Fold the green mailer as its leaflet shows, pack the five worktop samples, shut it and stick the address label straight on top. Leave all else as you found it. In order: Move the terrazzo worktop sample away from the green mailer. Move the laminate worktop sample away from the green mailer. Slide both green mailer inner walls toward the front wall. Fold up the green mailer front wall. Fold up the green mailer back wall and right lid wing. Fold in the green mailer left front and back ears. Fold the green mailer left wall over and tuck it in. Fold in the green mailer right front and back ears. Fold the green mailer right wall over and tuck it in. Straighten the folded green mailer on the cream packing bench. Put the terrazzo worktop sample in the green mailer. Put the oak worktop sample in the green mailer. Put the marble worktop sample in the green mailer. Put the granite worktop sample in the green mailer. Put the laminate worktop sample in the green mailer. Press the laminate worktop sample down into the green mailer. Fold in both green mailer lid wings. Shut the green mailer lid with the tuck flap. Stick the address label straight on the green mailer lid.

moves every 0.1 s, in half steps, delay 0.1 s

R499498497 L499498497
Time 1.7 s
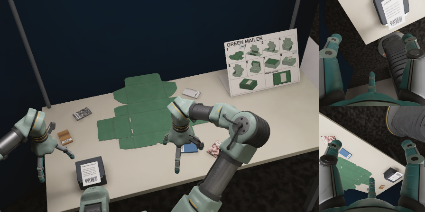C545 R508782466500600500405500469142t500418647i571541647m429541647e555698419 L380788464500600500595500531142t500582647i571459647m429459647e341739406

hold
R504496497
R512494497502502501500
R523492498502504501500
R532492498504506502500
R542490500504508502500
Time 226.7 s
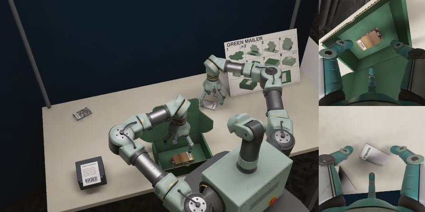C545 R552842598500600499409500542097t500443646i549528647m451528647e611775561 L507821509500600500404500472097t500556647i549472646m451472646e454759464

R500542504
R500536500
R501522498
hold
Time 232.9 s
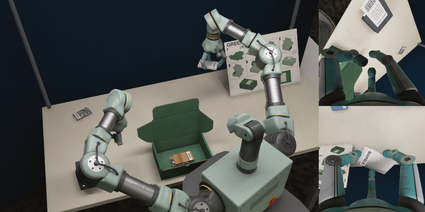C545 R547769591500600500404500528059t500464646i532519646m466519647e599731548 L432786491472595515404471505009t500500646i516491609m484490608e436738411

R438430382500440500500 L349500459502520523500
R431462370500434500500 L349498459502520523500
R429484365500430500500 L349498459500518522500
R428494362500430500500 L349498459500518522500
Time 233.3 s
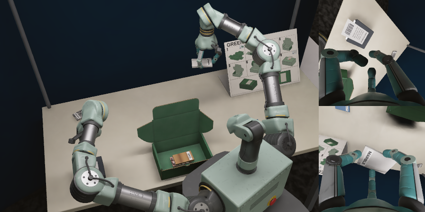C545 R534758569500600500401500488059t500464646i533519646m467520647e595724543 L401786484462590520411458517009t500500646i516491609m484490608e433743402

R428496362500428500500 L348500461500518524500
R428498362497428501500 L350504462500518524500
R428498362497428501500 L352516461500518524500
R428498362497430501500 L358534464500516524500
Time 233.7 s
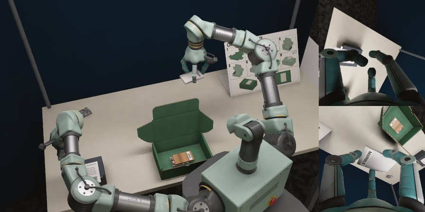C545 R523758548500600501412501452059t500464646i533519646m467520647e588722540 L378786478454585524418449525009t500500646i516491609m484490608e431749399

R430498363499430502500i486496496m513494496 L372562466499514521500
R433498366499432502500 L391592473500512520500
R439498380500438500500 L413616479499510515500
R451498402498448499500 L433630484500508513500
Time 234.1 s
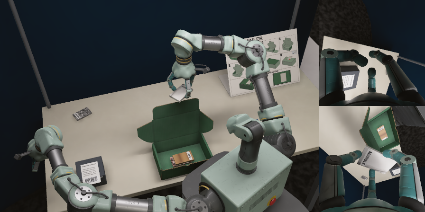C545 R510758525500600501439501421059t500464646i532519646m467520646e575720534 L355798473447580528427440532009t500500646i516491609m484490608e428760399

R467496434498464499500 L452624488500506509500
R486496465 L468604494501504507500
L482570496
Rt500505499i487496497m513496497 L492536498
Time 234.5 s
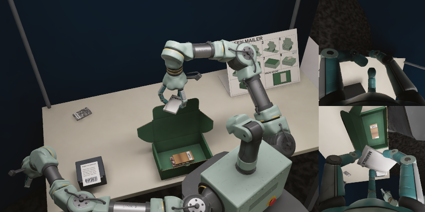C545 R504758514501600500456501410059t500465646i532519646m466520646e569719531 L346819471444577529431437535009t500500646i516491609m484490608e426770400

R504498500499500502500
hold
hold
hold
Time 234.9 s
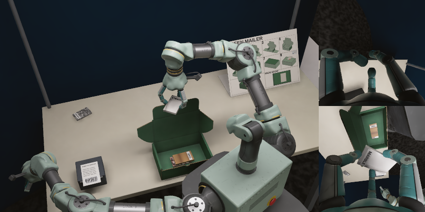C545 R504758514500600500456500410059t500464646i532519646m466520646e569719531 L345822471443577530431436535009t500500646i516491609m484490608e426772400

hold
L506494501
R508498502 L510494502
hold
L506494501
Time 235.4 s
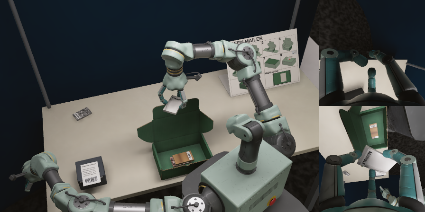C545 R505758514500600500456500410059t500464646i532519646m466520646e570719531 L346822471443577530431436535009t500500646i516491609m484490608e426771400

hold
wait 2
B500501498
B500506491
B500514480
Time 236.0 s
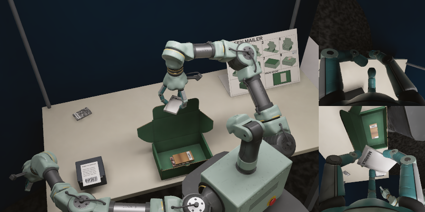C545 R505758514500600500456500410059t500464646i532519646m466520646e570719531 L346822472443577530432436535009t500500646i516491609m484490608e425771401

B500522468
B501529457
B501536448
B502542440
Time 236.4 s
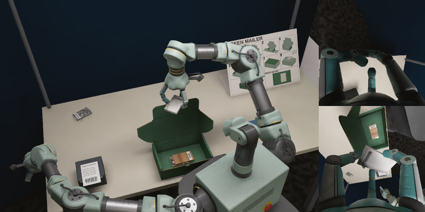C545 R506758514500600500447500415059t500464646i532519646m466520646e573719522 L344821489447577536436436542009t500500646i516491609m484490608e413772411

B502546433
B503549427
B503552423
B503554420
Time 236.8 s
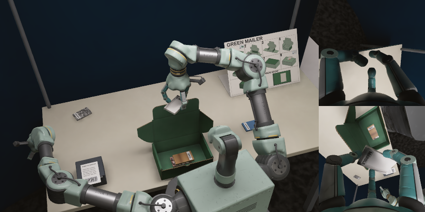C545 R508758513500600500431500428059t500464646i532519646m466520646e575719507 L344822521455577546446436554009t500500646i516491609m484490608e396772433

B503555419
B503554421
Rt500504500i486496497m514496497 B503552424
R504498500 B503548429
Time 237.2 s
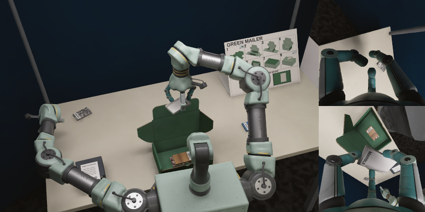C545 R510758511500600500416500446059t500464646i532519646m466520646e575719490 L352822558467577555460436566009t500500646i516491609m484490608e383771460

B502544435
Rt500504499 B502539442
B501533451
B501526461
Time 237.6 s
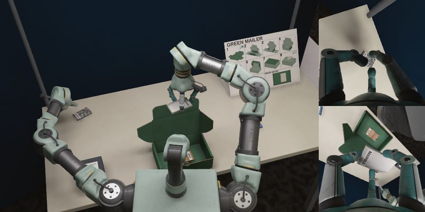C545 R512758511500600500407500463059t500464646i532519647m466520646e572719478 L366822586478577560473436572009t500500646i516491609m484490608e377771482

B500519472
B500512483
hold
hold
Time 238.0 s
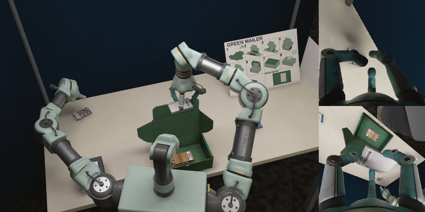C545 R512758510500600500405500470059t500464646i532519647m466520646e570719474 L372822596483577561478436574009t500500646i516491609m484490608e376771489

hold
hold
hold
Ri486497497
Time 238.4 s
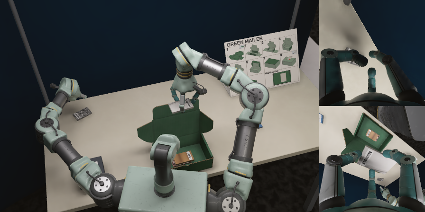C545 R513758510500600500405500470059t500464646i532519647m466520646e570719474 L372822596482577562478436574009t500500646i516491609m484490608e376771489

hold
hold
R504528497m514496496 L506518501
R502562496 L507542503
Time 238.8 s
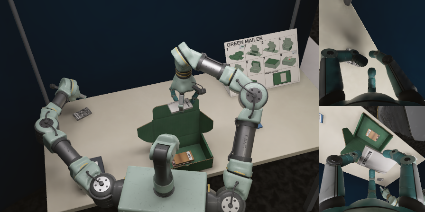C545 R512758510500600500405500470059t500464646i532520647m466520646e570720475 L372822596482577562478436574009t500500646i516491609m484490608e376772489

R501604498500502500500 L510572507500502500500
R503630499 L513584510
R504646497500504500500 L512580508501504503500
R504652495 L511562505
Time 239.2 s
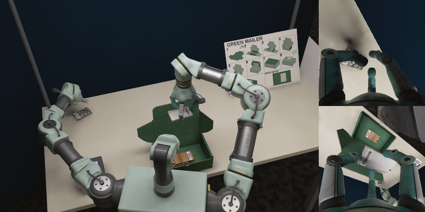C545 R512777510501600500404500471059t500464646i532520647m466520646e576733482 L373834597483577561479436574009t500500646i516491609m484490608e378779491

R503652495501504503500 L508536502
R503652495
R502652496m514497497
R504650497500502500500
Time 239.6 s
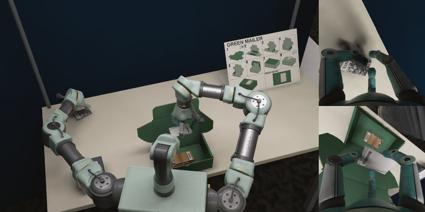C545 R513803510500600500404500473059t500464646i532520647m466520646e580750489 L374841598483576562480436574009t500500646i516491609m484490608e379781492

R504644497
R502634496500502500500
R502622496
R502606496
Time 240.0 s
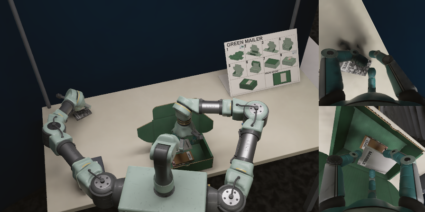C545 R513828510500600500403500474059t500465646i532520647m467520646e581766493 L374841598483577562480436574009t500500646i516491609m484490608e379781492

R502582496
R502560496
R501532498
R501514498
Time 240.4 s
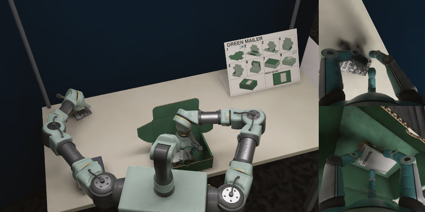C545 R513843510500600500403500474059t500465646i532520647m467520646e581775494 L374841598483577562480436574009t500500646i516491609m484490608e379781492

hold
L502496496
hold
hold
Rt500502500i493498499m507498499 L499516493
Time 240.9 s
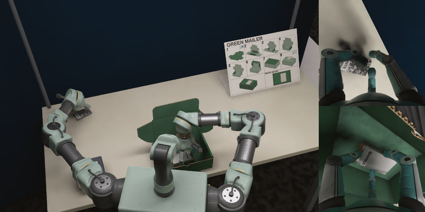C545 R513844510500600500403500474059t500465646i533520647m467520646e581775494 L374841598483576562480436574009t500500646i516491609m484490608e379781492

Rt500499500i499500500m500500501 L499534488
R501498498t500498500i501501500m499501500 L497544488
Rt500497500i502502500m498502500 L502538492
R501494498t500496500i503502500m497502500 L510522485
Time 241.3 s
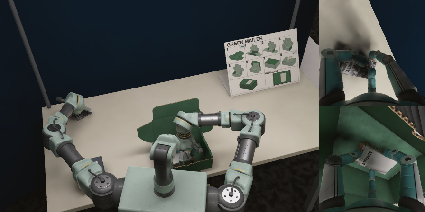C545 R513844510500600500403500474063t500463646i534520647m465521647e581775494 L374848597483577562480436574009t500500646i516491609m484490608e379785492

R504488497t500490500i507504500m493504500 L518508475
R504468497t500482500i514508500m486507500 L523500465
R502444496t500484500m488506500 L528496460
R501416498m492504500 L529496458
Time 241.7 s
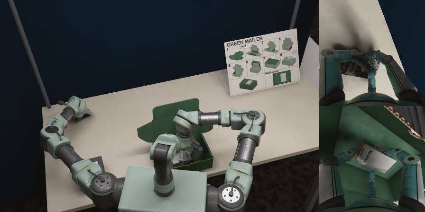C545 R513840510500600500404500474090t500447646i546527647m454527647e581772493 L377849593483576562480435574009t500500647i516491609m484490608e376784488

R501398498 L530496459
R501400498 L529496458
R502418496 L531496457
R502448496 L530496456
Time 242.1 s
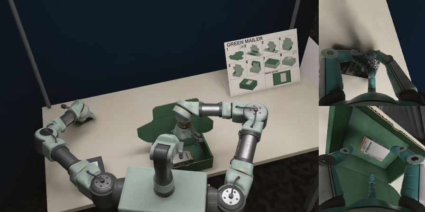C545 R513824510500600500403500474097t500444646i549529647m451529647e581762492 L382849586483576562480435574009t500500647i516491609m484490608e371783484

L530496455t500499500
L529496452
L530496450e484492482
L530496450e486494482
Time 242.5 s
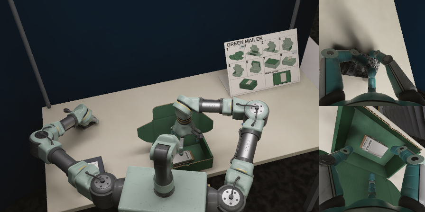C545 R513821510500600500403500474097t500444646i549529647m451529647e581760492 L386849578483576562480435574009t500500647i516491609m484490608e368782480

L530496450e486494482
L530498450e489494486
L530498450e488498483
L530496450e491502487
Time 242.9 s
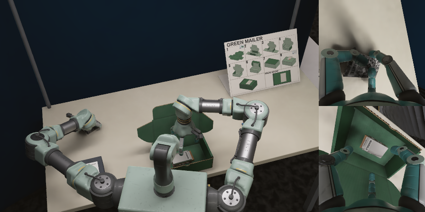C545 R513821510500600500403500474097t500444646i549529647m451529647e581760492 L391849570483576562480435574009t500500647i516491609m484490608e365781477

L526494455e491502487
L518484471e494494493
L506470492
L499452502
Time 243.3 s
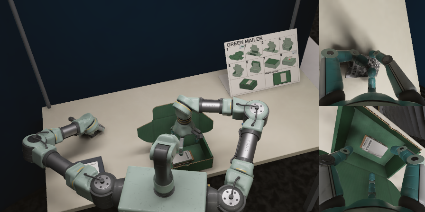C545 R513821510500600500403500474097t500444646i549529647m451529647e581760492 L394847565483576562480435574009t500500647i516491609m484490608e364780475

L499440502
L500436500
L501444498
L501462498
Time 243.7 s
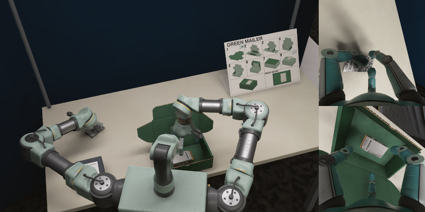C545 R513821510500600500403500474097t500444646i549529647m451529647e581760492 L394838565483576562480436574009t500500647i516491609m484490608e363777473

hold
hold
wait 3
Lt500505502i501499504m499500504
Lt500524507i509495521m491495521
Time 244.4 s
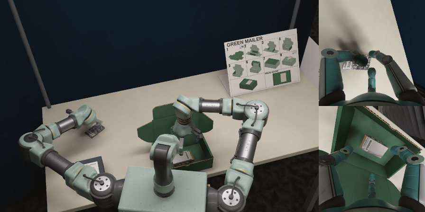C545 R513821510500600500403500474097t500444646i549529647m451529647e581760492 L394836565483577562480436574009t500500647i516491609m484490609e363776473

Lt500550508i529483537m471483537
Lt500568500i544475534m457475534
Lt500560493i546473517m454473518
hold
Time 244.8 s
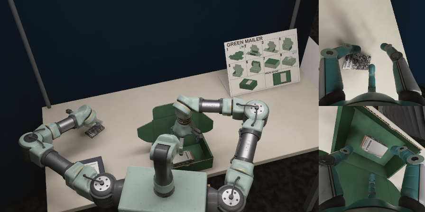C545 R513821510500600500403500474097t500444646i549529647m451529647e581760492 L394836565483577562480436574097t500557654i549472647m451472647e363776473

Li515491498
Li505497499
hold
L503496495499492493500t500491500i492505500m507504500
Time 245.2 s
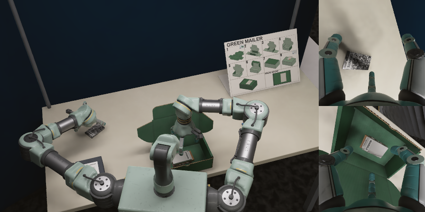C545 R513821510500600500403500474097t500444646i549529647m451529647e581760492 L394836565483577562480436574142t500582647i571459647m429459647e363776473

L504494491496478480500t500487500i489506500m510506500
L506492487495464469500t500488500i490506500
L510492485492452461500t500492499i491505499m508505499
L511492481489446457500t500494500i490506500m509505500
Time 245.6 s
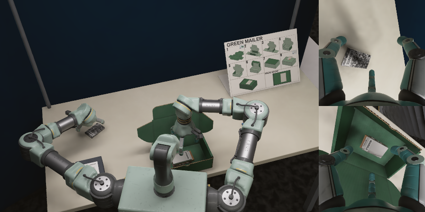C545 R513821510500600500403500474097t500444646i549529647m451529647e581760492 L394836564484580558463441571123t500569647i560465647m439465647e363776473

L511492481487442456500t500495500i490506500m509505500
L509490480488438459500t500495500i496503500m504502500e512494517
L511490481488438461500t500493500i496502500m503502500e512492517
L509490480487436463500t500493500i498501500m503502500e512492517
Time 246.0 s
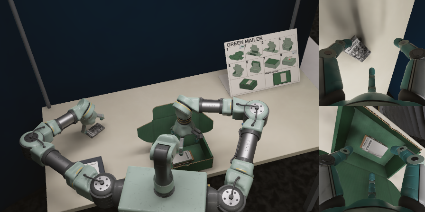C545 R513821510500600500403500474097t500444646i549529647m451529647e581760492 L396835560487588546424462552104t500561647i551471647m448470647e364776475

L509492480487436463500t500501500i494503500m505503500
L510490483487434467500t500501500i499501500m502501500
L511492481486434469500t500501500i498501500m501501500
L511492481485432471500t500494500i495503500m506503500
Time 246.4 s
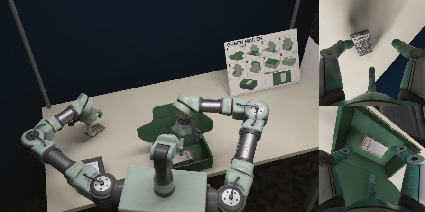C545 R513821510500600500403500474097t500444646i549529647m451529647e581760492 L398834557490593534403483520098t500560647i547473647m451472647e366775477

L509492480484432473500t500498500i500500499m501501500
L509492482483432474500t500498500i502499500m499500500
L510490483483432479500
L510490483483430481500
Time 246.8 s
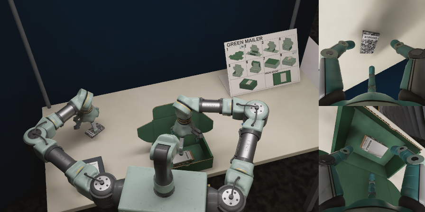C545 R513821510500600500403500474097t500444646i549529647m451529647e581760492 L399834554494597523401497485095t500557647i547473646m452473647e368775480

L511490481482430482500
L509492480481430484500
L509492480480430486500
L509492482483434490500
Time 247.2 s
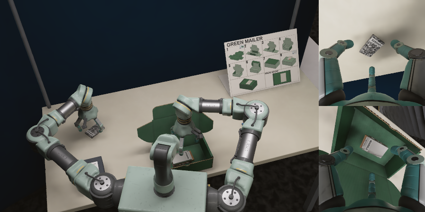C545 R513821510500600500403500474097t500444646i549529647m451529647e581760492 L401833551497599510416503446096t500557647i548472647m451472647e370775483

L510494485484442492500
L508494488489458495500
hold
hold
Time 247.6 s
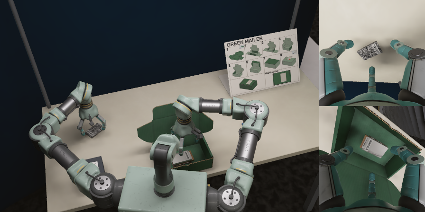C545 R513821510500600500403500474097t500444646i549529647m451529647e581760492 L402832549500600501438500422096t500557647i548472647m451472647e372775484

L502496496500498500500
hold
hold
L495514511500504500500
Re497500501 L490532526500506500500e520508523
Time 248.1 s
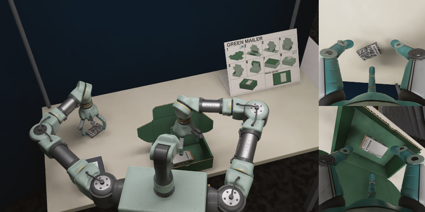C545 R513821510500600500403500474097t500444646i549529647m451529647e581760492 L402832549500600500439500421096t500557647i548472647m451472647e372776485

L486550538500508500500
L487554541500508500500
L490554531500508500500
L494550517
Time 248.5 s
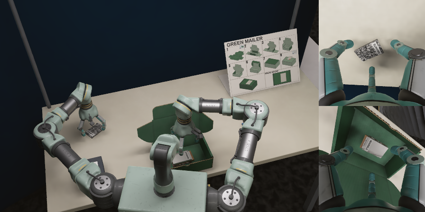C545 R513821510500600500403500474097t500444646i549529647m451529647e581759492 L399842556500600500435500424096t500557647i548472647m451472647e376779489

L497542505
L500536500
L501524498
hold
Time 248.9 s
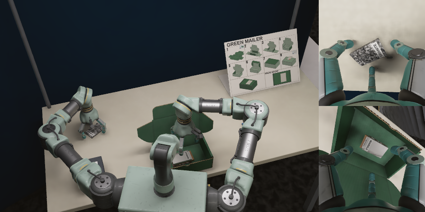C545 R513821510500600500403500474097t500444646i549529647m451529647e581759492 L399848557500600500435500424096t500557647i548472647m451472647e377782490

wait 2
Lm500499500
hold
L501498498
hold
L501498498
hold
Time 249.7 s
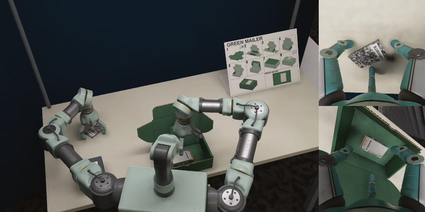C545 R513821510500600500403500474097t500444646i549529647m451529647e581759492 L399849557500600500435500424096t500557647i548472647m452472647e377783490

hold
Lt500492500i493504500m507504500
Lt500488500i490506500m510506500
Li490506500m510506500
Lt500490500i490506500m510506500
Lt500489500i490506500m511506500
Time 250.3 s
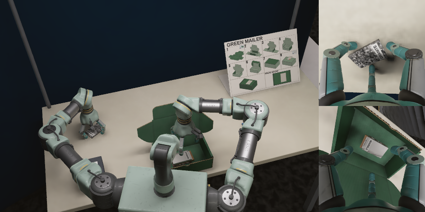C545 R513821510500600500403500474097t500444646i549529647m451529647e581759492 L399849557500600500435500424074t500545647i539478647m460477647e377783490

Lt500498500i497501500m503501500
Lt500495499i493504499m507504499
Lt500493498i490505497m510506497
Lt500492498i489506497m512507497
Lt500491498i488507497m513507497
hold
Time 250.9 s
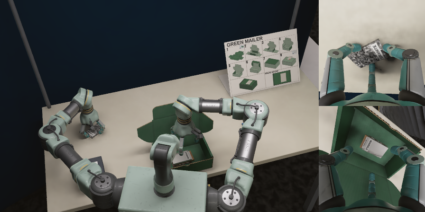C545 R513821510500600500403500474097t500444646i549529647m451529647e581759492 L399850557500600500435500424059t500537646i532482646m466481646e377783490

hold
hold
Li488506497
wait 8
R510468498 L501486498
R518436500500502500500 L501472498
R528394502 L501448498
R536372504502504501500 L502428496
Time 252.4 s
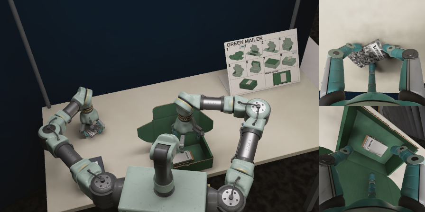C545 R516810511500600500403500475097t500444646i549529647m451529647e582754489 L399845557500600500435500424059t500537646i532482646m466481646e377781490

R555364506502506501500 L506402496i488505497m512506497
R577374510500510500500 L509382495500502500500
R606400515500512500500 L514362493499504502500
R628428519500514500500 L520350492499506502500
